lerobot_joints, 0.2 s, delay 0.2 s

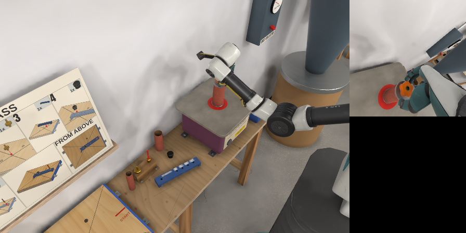R joints 48 -4 71 -36 -99 54, 602 -291 336, 0 1 -100, 44 -90 -1, 50, tips 15 14 124, 24 79 126, 6 79 125, -10 41 61, -21 40 56. Torso joints 453. Base. Camera 176 601 1099, 43 -55 -72, -81 -59 -2
{"j1.pos": 47.7, "j2.pos": -3.7, "j3.pos": 70.9, "j4.pos": -36.0, "j5.pos": -99.2, "j6.pos": 54.0, "grip.pos": 52, "thumb_x.pos": 15.4, "thumb_y.pos": 14.3, "thumb_z.pos": 124.3, "index_x.pos": 23.9, "index_y.pos": 79.0, "index_z.pos": 125.9, "middle_x.pos": 6.2, "middle_y.pos": 78.8, "middle_z.pos": 125.3, "ring_x.pos": -9.7, "ring_y.pos": 41.2, "ring_z.pos": 60.7, "little_x.pos": -21.4, "little_y.pos": 39.6, "little_z.pos": 56.0, "t1.pos": 453.2, "forward.pos": 0.0, "left.pos": 0.0, "turn_left.pos": 0.0}

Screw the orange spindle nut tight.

{"j1.pos": 40.7, "j2.pos": 6.9, "j3.pos": 89.2, "j4.pos": 1.0, "j5.pos": -93.1, "j6.pos": 7.3, "grip.pos": 49, "thumb_x.pos": 15.4, "thumb_y.pos": 15.2, "thumb_z.pos": 124.2, "index_x.pos": 23.9, "index_y.pos": 78.0, "index_z.pos": 125.6, "middle_x.pos": 6.1, "middle_y.pos": 77.5, "middle_z.pos": 125.3, "ring_x.pos": -9.7, "ring_y.pos": 40.4, "ring_z.pos": 64.8, "little_x.pos": -21.2, "little_y.pos": 39.4, "little_z.pos": 58.8, "t1.pos": 453.2, "forward.pos": -0.1, "left.pos": 0.0, "turn_left.pos": 0.0}
